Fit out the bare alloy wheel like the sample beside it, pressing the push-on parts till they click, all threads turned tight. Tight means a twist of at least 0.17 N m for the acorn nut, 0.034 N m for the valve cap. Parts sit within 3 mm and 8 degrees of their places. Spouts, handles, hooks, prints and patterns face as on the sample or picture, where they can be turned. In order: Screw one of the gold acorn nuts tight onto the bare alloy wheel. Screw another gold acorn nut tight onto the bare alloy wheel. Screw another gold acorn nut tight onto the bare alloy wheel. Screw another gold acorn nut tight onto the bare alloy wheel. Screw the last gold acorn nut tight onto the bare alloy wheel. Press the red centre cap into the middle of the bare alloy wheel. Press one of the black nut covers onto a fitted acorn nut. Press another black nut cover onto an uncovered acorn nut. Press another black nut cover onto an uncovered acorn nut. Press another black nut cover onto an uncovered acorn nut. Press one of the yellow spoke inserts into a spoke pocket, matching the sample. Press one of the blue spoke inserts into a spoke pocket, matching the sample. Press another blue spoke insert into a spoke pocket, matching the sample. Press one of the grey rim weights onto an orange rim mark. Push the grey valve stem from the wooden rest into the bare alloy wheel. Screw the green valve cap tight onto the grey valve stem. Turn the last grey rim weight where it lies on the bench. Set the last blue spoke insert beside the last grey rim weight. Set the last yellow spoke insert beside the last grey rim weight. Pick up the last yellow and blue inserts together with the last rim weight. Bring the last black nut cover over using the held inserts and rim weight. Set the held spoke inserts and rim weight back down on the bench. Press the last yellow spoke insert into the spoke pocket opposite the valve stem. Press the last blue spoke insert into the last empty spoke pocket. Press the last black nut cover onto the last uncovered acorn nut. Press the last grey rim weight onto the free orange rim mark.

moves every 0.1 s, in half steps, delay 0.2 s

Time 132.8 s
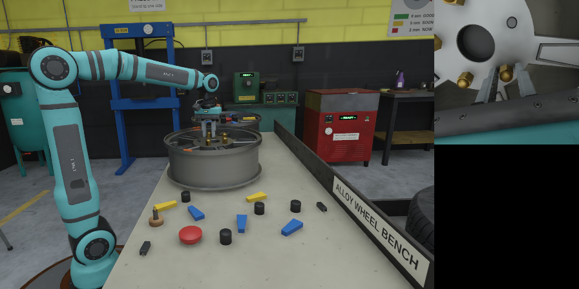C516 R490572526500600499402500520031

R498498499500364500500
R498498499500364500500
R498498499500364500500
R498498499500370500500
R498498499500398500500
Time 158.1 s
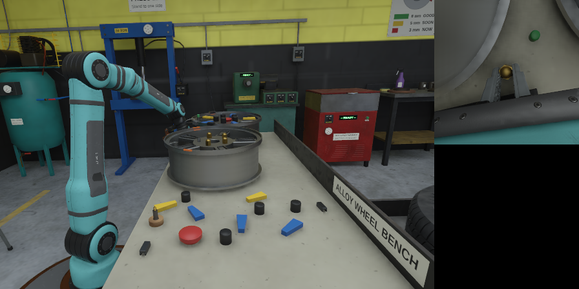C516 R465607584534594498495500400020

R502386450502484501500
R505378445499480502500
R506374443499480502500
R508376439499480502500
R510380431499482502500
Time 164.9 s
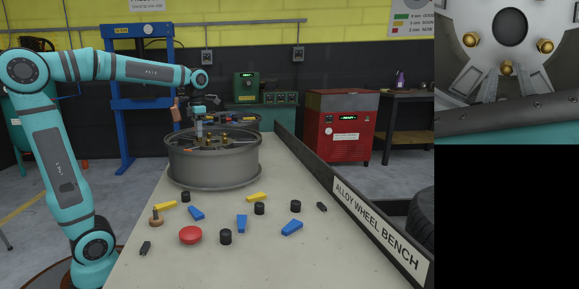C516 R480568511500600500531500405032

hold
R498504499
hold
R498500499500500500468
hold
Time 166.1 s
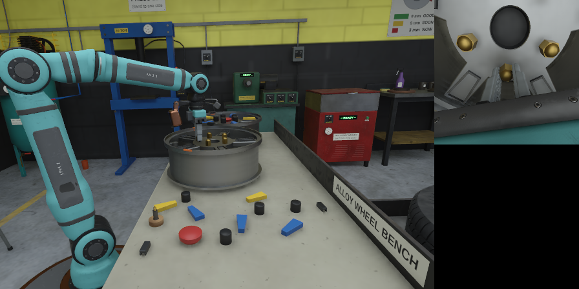C516 R480572511500600500530500405020

R498500499500602500500
R498500499500624500500
R498500499500634500500
R498500499500636500500
R498500499500636500500
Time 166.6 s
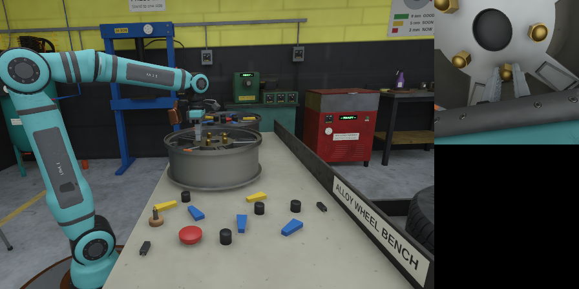C516 R480572511500600500480500402020

R498500499500636500500
R498500499500636500500
R498500499500636500500
R496500498500636500500
R496500498500636500500
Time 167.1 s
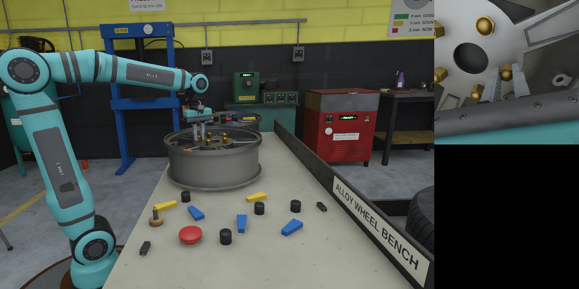C516 R480572511500600500407500463020

R496500498500636500500
R496500498500636500500
R496500498500636500500
R496500498500636500500
R496500498499636502500
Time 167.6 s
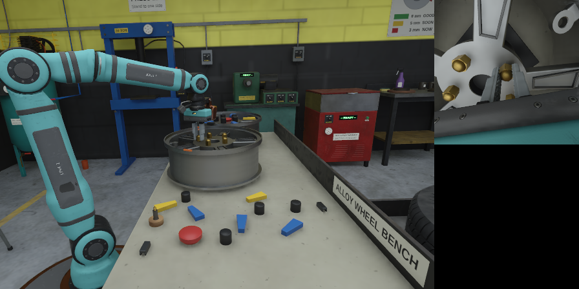C516 R480572511500600500413500549020

R496500498499636502500
R496500498500636500500
R496500498500636500500
R496500498500636500500
R496500498500636500500
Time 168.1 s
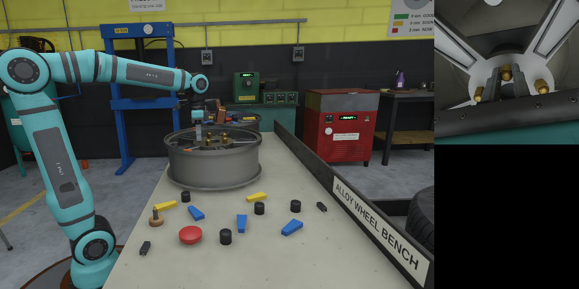C516 R480572511500600500503500600020

R496500498500636500500
R496500498500636500500
R496500498500636500500
R496500498500636500500
R498500499500636500500
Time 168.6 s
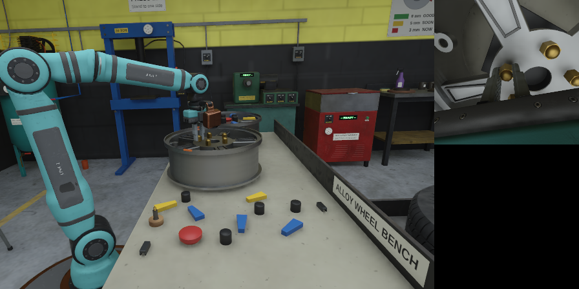C516 R480572511500600500585500553020

R498500499500636500500
R498500499500630500500
R498500499500602500500
R498500499500570500511
R498500499500536500500
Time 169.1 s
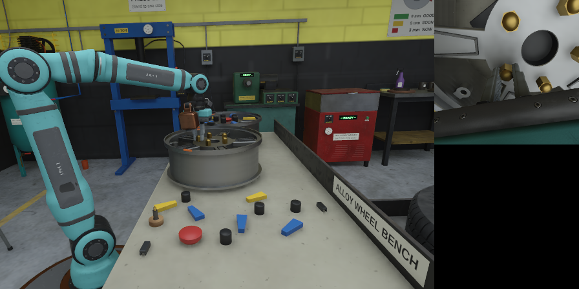C516 R480572511500600500591500458020

hold
hold
R498498499
hold
hold
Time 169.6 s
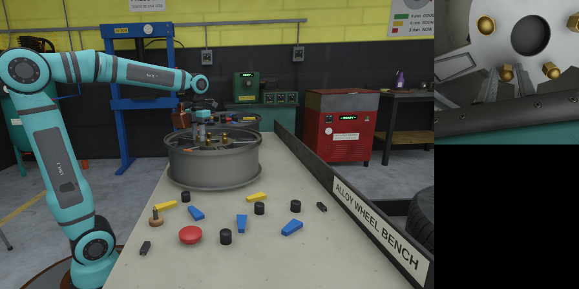C516 R480572511500600500573500432031

R498498499500456500500
R498498499500412500500
R498498499500376500500
R498498499500366500500
R498498499500364500500
R498498499502364501500
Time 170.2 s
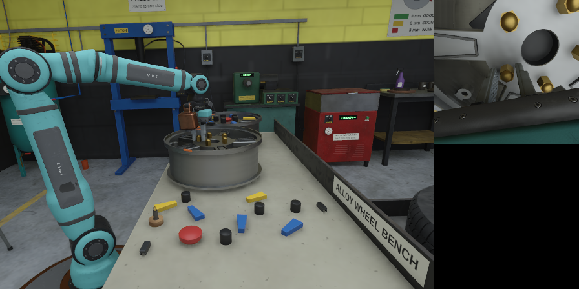C516 R480573511500600500597500474031

R498498499502364501500
R498498499500364500500
R498498499501364498500
R496498498501364498500
R497498496503366499500
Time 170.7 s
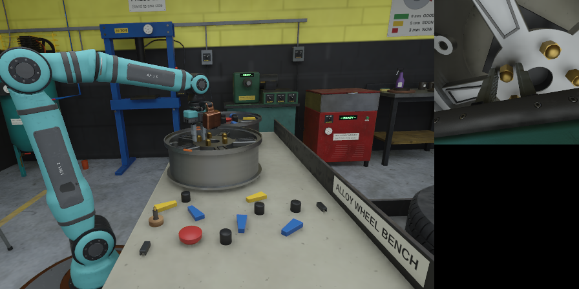C516 R480573511499600500575501566031

R499496497500366500500
R499496497500366500500
R498496499500364500500
R498498499500364500500
R498498499502364501500
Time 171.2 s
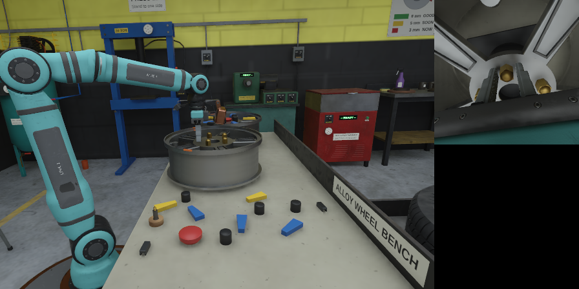C516 R480572511500600499487500599031

R498498499502364501500
R498498499502364501500
R498498499500364500500
R498498499500364500500
R498498499500364500500
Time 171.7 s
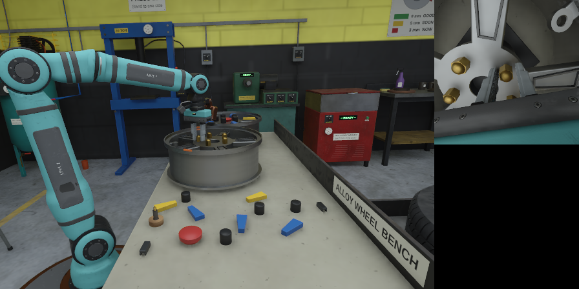C516 R480572511500600500410500543031

R498498499500364500500
R499498497500364500500
R499498497500364500500
R499498497502364501500
R498498499502370501500
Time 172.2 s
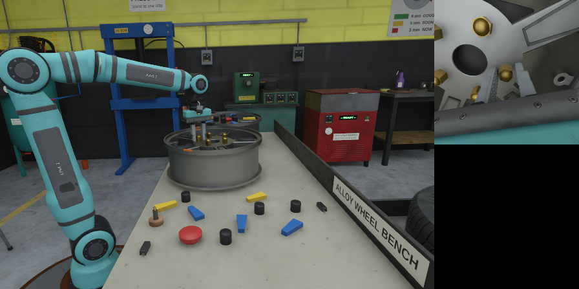C516 R480572511500600500410500457031

R498498499500398500500
R498498499500430500500
R498498499498464499500
hold
hold
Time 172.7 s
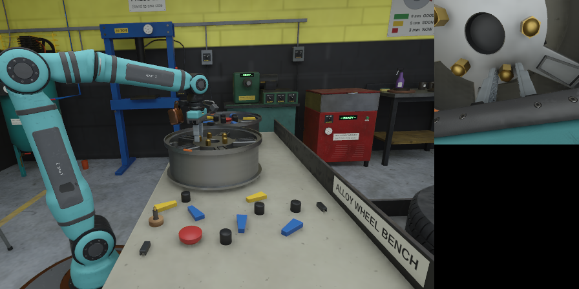C516 R480573511500600500475500403031

R498498499500500500469
hold
hold
hold
hold
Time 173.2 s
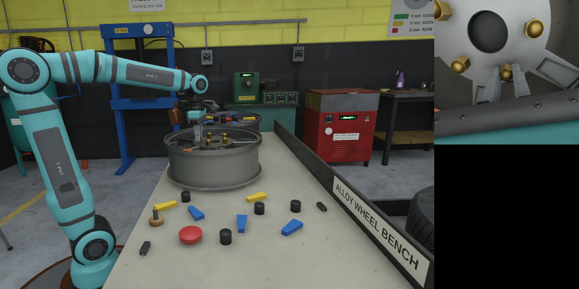C516 R480573511500600500478500402020

hold
R498498499500544500500
R498498499500588500500
R498498499500624500500
R498498499500634500500
R499498497500636500500
R499498497500636500500
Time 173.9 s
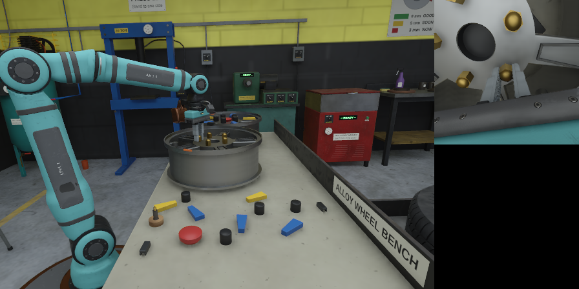C516 R480573511500600500435500424020

R499498497500636500500
R497498496500636500500
R497498496500636500500
R496498498500636500500
R496498498500636500500
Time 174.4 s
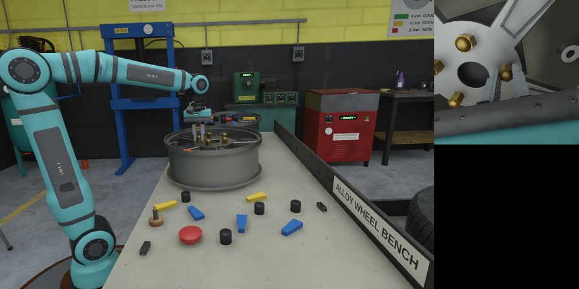C516 R480573512500600500401500512020

R496498498500636500500
R496498498500636500500
R496498498500634500500
R496498498500634500500
R496498498500636500500
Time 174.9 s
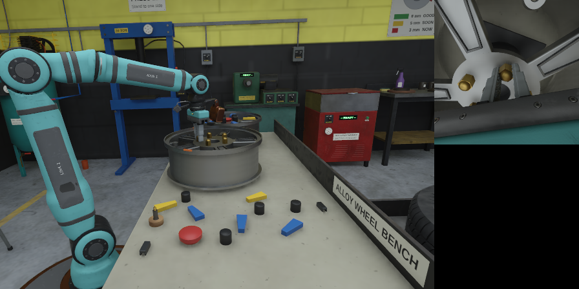C516 R480573511500600500455500590020

R496498498500636500500
R496498498500636500500
R496498500500636500500
R496498500500636500500
R496498500500636500500
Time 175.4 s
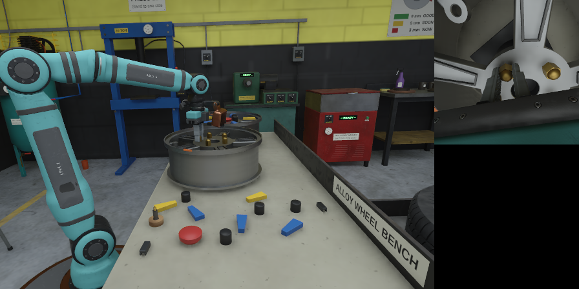C516 R480573511500600500541500591020

R496498500500636500500
R496498500500636500500
R497498501500636500500
R497498501500636500500
R497498501500630500500
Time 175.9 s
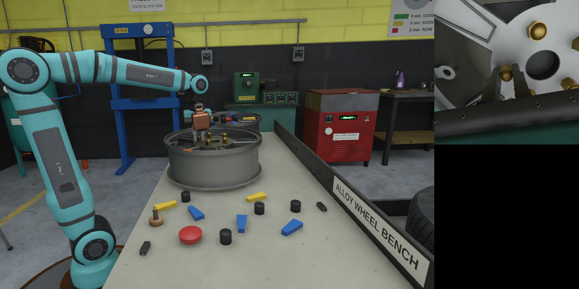C516 R480573511500600500600500506020

R497498501500602500500
R497498501502570501511
R497498501502536501500
hold
hold
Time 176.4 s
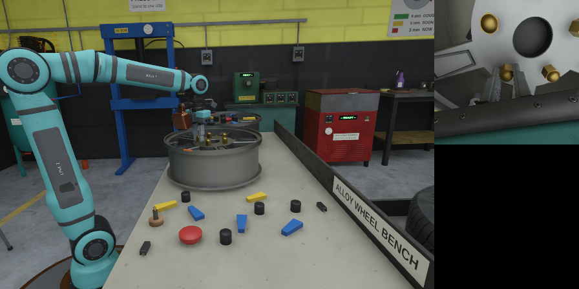C516 R480573511500600500576500435030

hold
hold
R499498497500456500500
R499498497500412500500
R498498499500376500500
R498498499500366500500
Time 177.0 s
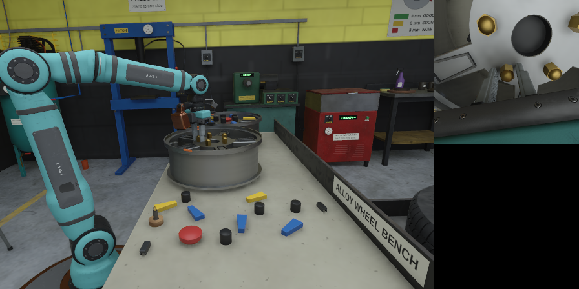C516 R480573511500600500576500435031

R498496499500364500500
R498498499501364498500
R498498499501364498500
R498498499501364498500
R498498499500364500500
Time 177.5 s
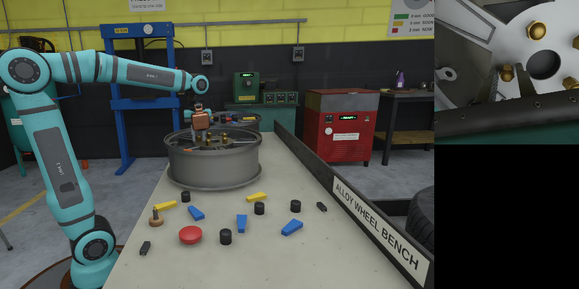C516 R480573511499600500597501523031

R498498499500364500500
R498498499500364500500
R499498497501366498500
R499496497501366498500
R498498499500364500500
